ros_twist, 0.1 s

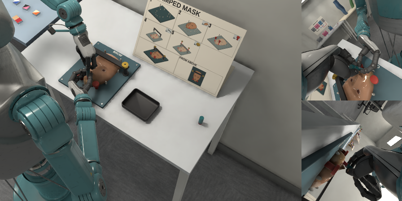R 343 12 77, 92 37 -12, -38 93 0, 9, tips 15 36 123, 23 60 125, 6 60 125. L 355 16 121, -8 -4 -100, 5 100 -4, 9, tips 15 -31 124, 24 -54 125, 6 -56 125. Base. Camera -46 -733 1154, 38 38 -84, 72 -69 2

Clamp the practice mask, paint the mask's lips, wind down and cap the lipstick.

right_twist: {linear: {x: 0.000, y: 0.014, z: 0.013}, angular: {x: 0.00, y: 0.00, z: 0.00}}
right_gripper: {position: 0.000}
right_thumb: {thumb_x: 0.000, thumb_y: 0.000, thumb_z: 0.000}
right_index: {index_x: 0.000, index_y: 0.000, index_z: 0.000}
right_middle: {middle_x: 0.000, middle_y: 0.000, middle_z: 0.000}
left_twist: {linear: {x: -0.003, y: 0.010, z: 0.018}, angular: {x: 0.00, y: 0.00, z: 0.00}}
left_gripper: {position: 0.000}
left_thumb: {thumb_x: 0.000, thumb_y: 0.000, thumb_z: 0.000}
left_index: {index_x: 0.000, index_y: 0.000, index_z: 0.000}
left_middle: {middle_x: 0.000, middle_y: 0.000, middle_z: 0.000}
cmd_vel: {linear: {x: 0.000, y: 0.000}, angular: {z: 0.00}}
